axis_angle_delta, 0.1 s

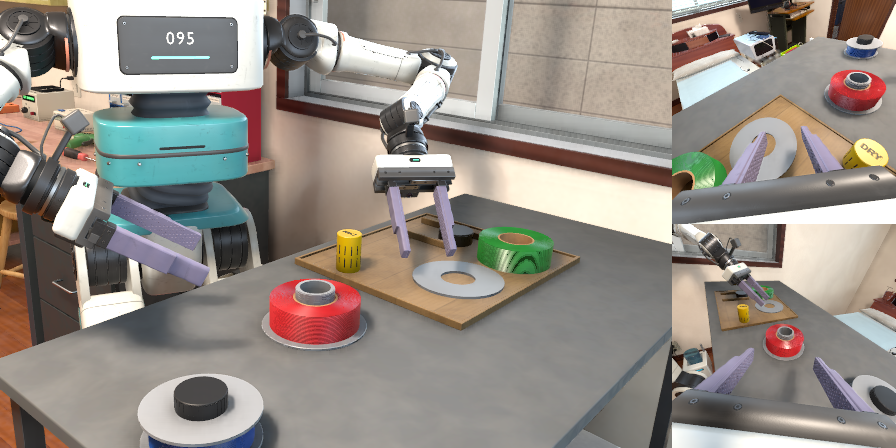R 559 -81 115, 13 86 -50, 99 -15 0, 109. L 504 301 59, 75 -19 -64, -24 -97 0, 62. Base. Camera 1381 -262 443, -86 40 -32, 41 91 4

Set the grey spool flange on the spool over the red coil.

right position: 0.0 0.0 0.0
left position: 0.0 -0.1 -0.3; rotation: 0.74 0.62 0.26 0.1
base: 0.0 0.0 0.0
